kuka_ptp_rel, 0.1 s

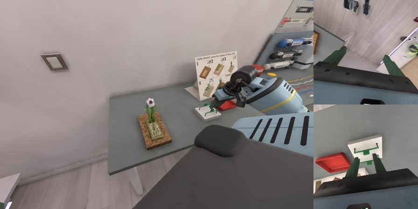R joints -21 60 65 120 -108 98 -158, 304 -594 91, 25 -10 -96, 37 93 0, 40. L joints 145 44 -81 127 -55 100 -92, 320 161 284, 0 0 -100, 0 100 0, 110. Torso joints 418. Base. Head -40 40. Camera 173 -55 475, 59 -49 -64, -64 -77 0

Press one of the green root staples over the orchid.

R: PTP_REL {A1 -0.15, A2 -0.37, A3 -0.76, A4 0.20, A5 -0.59, A6 -0.72, A7 0.32}
